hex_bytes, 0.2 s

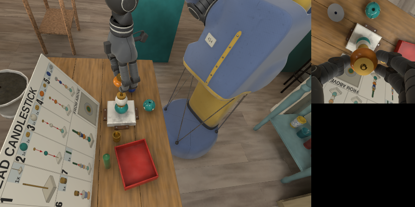R -48 443 431, 0 100 0, 55 0 -84, 45, tips 0 -35 176, 15 33 178, -15 33 178. Camera 663, 12 79 60, 99 -16 0

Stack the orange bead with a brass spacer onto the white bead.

8037F9967800800800CCE800800800800800800800800800
